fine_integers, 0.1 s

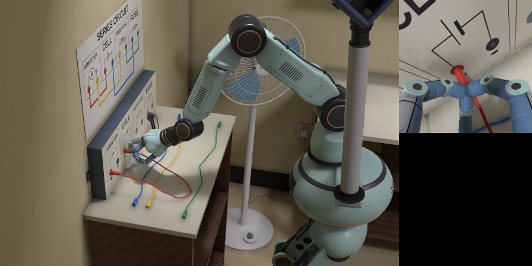R 620 96 74, 80 -11 -59, -58 -41 -71, 0, tips 0 -6 131, 9 5 133, -7 4 133. Base. Camera 86 1525 1122, 18 -82 -54, -97 -22 2
62029,9612,7414,-20518,14081,-11339,33,0,-612,13104,893,533,13260,-670,433,13316,0,0,0

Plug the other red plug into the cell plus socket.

62116,9561,7415,-20511,14072,-11344,0,0,-112,12604,-307,-166,12160,630,-367,12116,-14,-13,-2
